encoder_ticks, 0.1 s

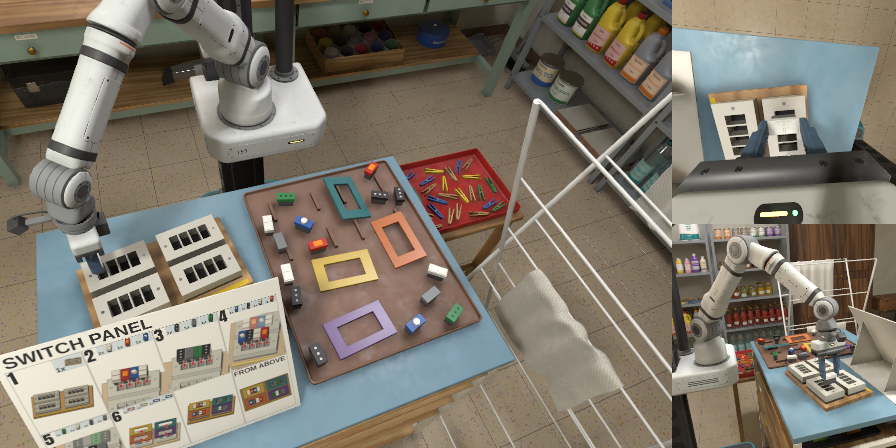R joints 43 34 95 -6 47 40, 473 -413 961, 1 -11 -99, -98 -18 1, 44. Torso joints 505. Base. Camera 1052 -190 1779, -51 28 -81, 35 93 10
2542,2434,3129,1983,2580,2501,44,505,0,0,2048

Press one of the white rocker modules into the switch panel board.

2543,2437,3134,1982,2572,2502,35,505,0,0,2048
